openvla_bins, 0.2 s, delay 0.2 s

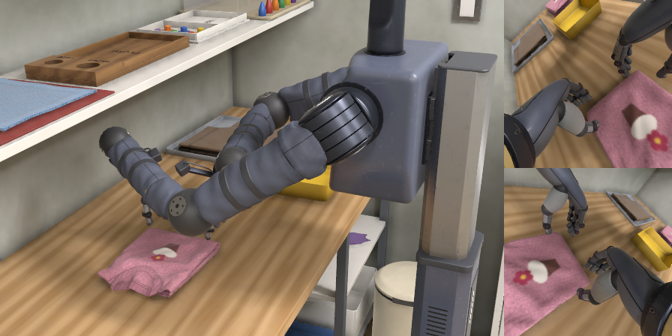R -104 139 1558, -16 94 30, -17 -33 93, 46, tips 15 16 124, 21 77 125, 4 77 125, -13 78 122, -28 80 109. L -224 117 1619, 4 98 19, -58 18 -79, 46, tips 15 -16 124, 21 -77 125, 4 -77 126, -13 -78 122, -28 -80 109. Base. Camera 798, -2 -92 -39

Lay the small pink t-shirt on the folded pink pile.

128 129 131 126 131 132 121 128 128 128 128 128 128 128 128 128 128 128 128 128 128 128 129 128 130 128 129 126 122 128 128 128 128 128 128 128 128 128 128 128 128 128 128 128 128 128 128
